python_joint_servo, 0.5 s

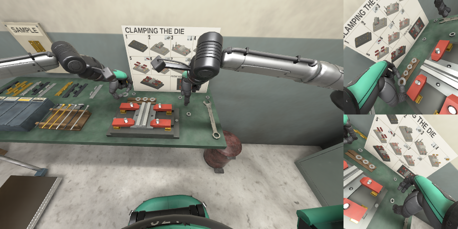R joints 98 47 -84 125 57 -90 82, 472 -96 134, -1 1 -100, 99 -10 -1, 42, tips 15 18 124, 24 75 125, 7 75 125, -10 40 66, -21 39 59. L joints 110 58 -104 109 79 -49 24, 545 155 101, 1 1 -100, -85 53 -1, 11, tips 17 -28 107, 18 -64 108, 6 -45 64, -10 -42 58, -22 -42 52. Torso joints 230. Base. Camera 143 -8 427, 64 -7 -76, -9 -100 1
right.servo_j([1.709, 0.818, -1.465, 2.180, 0.995, -1.574, 1.437])
right.gripper.move(0.042)
right.move_thumb(0.015, 0.018, 0.124)
right.move_index(0.024, 0.075, 0.125)
right.move_middle(0.007, 0.075, 0.125)
right.move_ring(-0.010, 0.040, 0.066)
right.move_little(-0.021, 0.039, 0.059)
left.servo_j([1.919, 1.005, -1.819, 1.897, 1.384, -0.860, 0.426])
left.gripper.move(0.011)
left.move_thumb(0.017, -0.028, 0.107)
left.move_index(0.018, -0.064, 0.108)
left.move_middle(0.006, -0.045, 0.064)
left.move_ring(-0.010, -0.042, 0.058)
left.move_little(-0.022, -0.042, 0.052)
torso.move(0.230)
base.move(0.000, 0.000, 0.000)

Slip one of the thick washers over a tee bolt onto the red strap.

right.servo_j([1.706, 0.832, -1.467, 2.177, 0.989, -1.562, 1.426])
right.gripper.move(0.043)
right.move_thumb(0.016, 0.017, 0.124)
right.move_index(0.024, 0.076, 0.125)
right.move_little(-0.022, 0.039, 0.059)
left.servo_j([1.858, 1.184, -1.776, 2.075, 1.787, -0.863, -0.356])
left.gripper.move(0.000)
left.move_thumb(0.017, -0.031, 0.105)
left.move_index(0.019, -0.059, 0.106)
left.move_ring(-0.011, -0.042, 0.058)
left.move_little(-0.021, -0.041, 0.052)
